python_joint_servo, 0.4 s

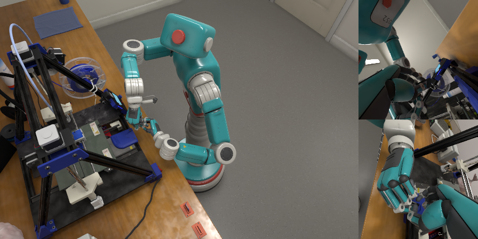R joints 110 -3 -86 82 -90 74 -149, 319 133 119, -15 -18 -97, 52 82 -23, 2, tips 12 23 70, 12 41 72, 4 29 46, -7 27 40, -13 24 38. L joints -2 52 14 125 -51 55 46, 313 134 108, 79 -57 -23, 52 82 -23, 0, tips 11 -30 80, 15 -38 81, 1 -36 81, -7 -26 44, -14 -26 40. Torso joints 236. Camera 339 696 921, -17 -55 -82, -95 31 -1
right.servo_j([1.914, -0.055, -1.493, 1.435, -1.571, 1.283, -2.608])
right.gripper.move(0.002)
right.move_thumb(0.012, 0.023, 0.070)
right.move_index(0.012, 0.041, 0.072)
right.move_middle(0.004, 0.029, 0.046)
right.move_ring(-0.007, 0.027, 0.040)
right.move_little(-0.013, 0.024, 0.038)
left.servo_j([-0.038, 0.901, 0.243, 2.178, -0.893, 0.966, 0.807])
left.gripper.move(0.000)
left.move_thumb(0.011, -0.030, 0.080)
left.move_index(0.015, -0.038, 0.081)
left.move_middle(0.001, -0.036, 0.081)
left.move_ring(-0.007, -0.026, 0.044)
left.move_little(-0.014, -0.026, 0.040)
torso.move(0.236)

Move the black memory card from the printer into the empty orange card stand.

right.servo_j([2.028, -0.028, -1.492, 1.419, -1.447, 1.297, -2.643])
right.gripper.move(0.006)
right.move_thumb(0.012, 0.020, 0.072)
right.move_index(0.012, 0.040, 0.073)
right.move_ring(-0.007, 0.027, 0.041)
left.servo_j([-0.115, 0.894, 0.322, 2.204, -0.893, 0.952, 0.826])
left.move_thumb(0.009, -0.034, 0.079)
left.move_index(0.014, -0.029, 0.077)
left.move_middle(0.003, -0.028, 0.076)
left.move_little(-0.013, -0.026, 0.040)
